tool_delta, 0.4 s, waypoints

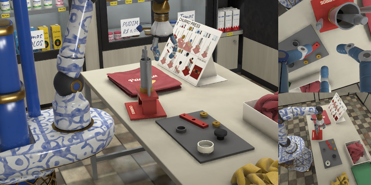R 74 577 1835, 0 100 1, 58 -1 82, 55, tips 0 -36 146, 31 18 146, -31 18 146. Camera 851, -1 37 93, 100 4 0

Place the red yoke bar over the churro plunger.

R395496604500499521501t500500500i500500500m500500500
